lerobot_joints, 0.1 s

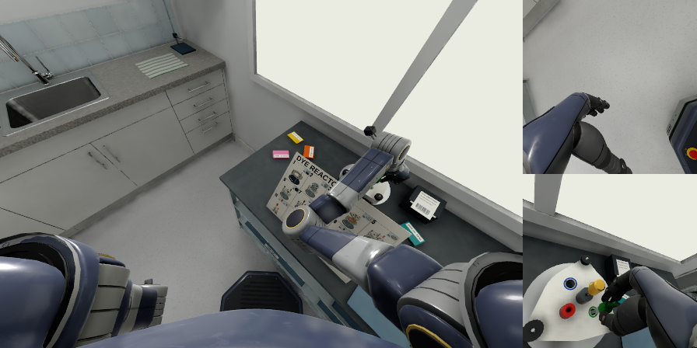R joints -27 44 64 93 -57 -78 28, 479 -413 1023, 1 3 -100, 26 -97 -3, 12, tips 15 31 124, 23 59 125, 6 58 125, -10 43 56, -22 42 51. L joints 96 17 0 22 -7 -34 -33, 29 468 594, -38 -44 -81, -38 -72 57, 96, tips 15 12 123, 21 -106 124, 4 -106 125, -13 -107 122, -28 -104 102. Torso joints 720. Base. Camera 104 4 1570, 57 2 -82, 4 -100 0
{"right_j1.pos": -26.6, "right_j2.pos": 43.5, "right_j3.pos": 64.4, "right_j4.pos": 93.3, "right_j5.pos": -57.0, "right_j6.pos": -78.0, "right_j7.pos": 27.6, "right_grip.pos": 12, "right_thumb_x.pos": 14.8, "right_thumb_y.pos": 31.2, "right_thumb_z.pos": 124.2, "right_index_x.pos": 23.1, "right_index_y.pos": 58.5, "right_index_z.pos": 124.9, "right_middle_x.pos": 5.7, "right_middle_y.pos": 57.9, "right_middle_z.pos": 124.6, "right_ring_x.pos": -10.1, "right_ring_y.pos": 43.3, "right_ring_z.pos": 55.6, "right_little_x.pos": -22.1, "right_little_y.pos": 41.7, "right_little_z.pos": 50.7, "left_j1.pos": 96.1, "left_j2.pos": 17.1, "left_j3.pos": -0.2, "left_j4.pos": 22.4, "left_j5.pos": -6.6, "left_j6.pos": -34.4, "left_j7.pos": -32.9, "left_grip.pos": 100, "left_thumb_x.pos": 15.1, "left_thumb_y.pos": 12.0, "left_thumb_z.pos": 123.1, "left_index_x.pos": 21.1, "left_index_y.pos": -105.7, "left_index_z.pos": 124.2, "left_middle_x.pos": 4.0, "left_middle_y.pos": -106.2, "left_middle_z.pos": 125.3, "left_ring_x.pos": -12.5, "left_ring_y.pos": -106.9, "left_ring_z.pos": 121.5, "left_little_x.pos": -28.1, "left_little_y.pos": -104.4, "left_little_z.pos": 102.2, "t1.pos": 720.3, "forward.pos": 0.0, "left.pos": 0.0, "turn_left.pos": 0.0}

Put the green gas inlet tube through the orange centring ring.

{"right_j1.pos": -27.7, "right_j2.pos": 40.4, "right_j3.pos": 66.0, "right_j4.pos": 91.4, "right_j5.pos": -55.1, "right_j6.pos": -75.2, "right_j7.pos": 30.6, "right_grip.pos": 0, "right_thumb_x.pos": 14.9, "right_thumb_y.pos": 42.2, "right_thumb_z.pos": 121.2, "right_index_x.pos": 22.1, "right_index_y.pos": 52.8, "right_index_z.pos": 122.9, "right_middle_x.pos": 5.6, "right_middle_y.pos": 52.7, "right_middle_z.pos": 122.4, "right_ring_x.pos": -10.2, "right_ring_y.pos": 43.5, "right_ring_z.pos": 55.5, "right_little_x.pos": -21.7, "right_little_y.pos": 41.7, "right_little_z.pos": 50.6, "left_j1.pos": 96.1, "left_j2.pos": 17.1, "left_j3.pos": -0.2, "left_j4.pos": 22.3, "left_j5.pos": -6.6, "left_j6.pos": -34.4, "left_j7.pos": -32.9, "left_grip.pos": 100, "left_thumb_x.pos": 15.1, "left_thumb_y.pos": 12.0, "left_thumb_z.pos": 123.1, "left_index_x.pos": 21.1, "left_index_y.pos": -105.7, "left_index_z.pos": 124.2, "left_middle_x.pos": 4.0, "left_middle_y.pos": -106.2, "left_middle_z.pos": 125.3, "left_ring_x.pos": -12.5, "left_ring_y.pos": -106.9, "left_ring_z.pos": 121.5, "left_little_x.pos": -28.1, "left_little_y.pos": -104.4, "left_little_z.pos": 102.2, "t1.pos": 720.3, "forward.pos": -0.1, "left.pos": 0.0, "turn_left.pos": 0.0}
